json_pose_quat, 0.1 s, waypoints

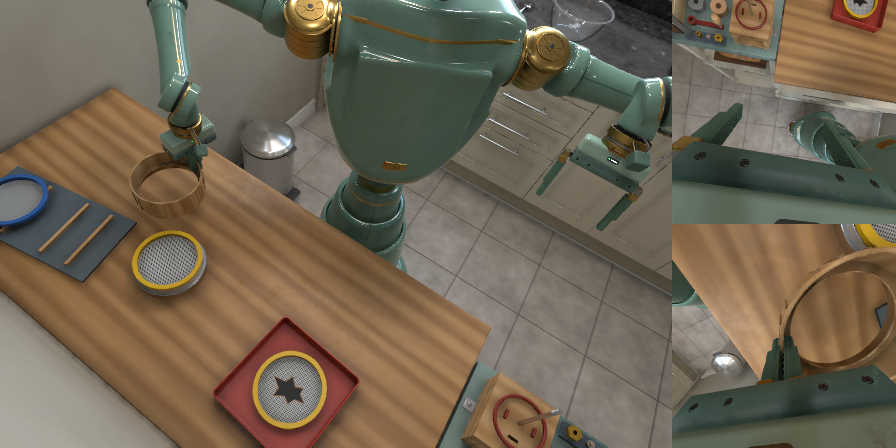R 199 -485 95, 0 -1 -100, 76 -65 1, 3. L 366 289 322, 34 -21 -92, -55 -83 -2, 110. Base. Camera 849 -188 891, -55 6 -83, -7 99 12
{"right": {"position": [0.199, -0.485, 0.095], "rotation": [0.005, 0.909, 0.416, -0.001], "gripper": 0.003}, "left": {"position": [0.366, 0.289, 0.322], "rotation": [0.052, 0.937, -0.284, 0.198], "gripper": 0.110}, "base": [0.000, 0.000, 0.000]}

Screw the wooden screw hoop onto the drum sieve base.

{"right": {"position": [0.253, -0.497, 0.096], "rotation": [0.003, 0.818, 0.575, -0.001], "gripper": 0.000}, "left": {"position": [0.368, 0.289, 0.322], "rotation": [0.051, 0.937, -0.284, 0.199]}}
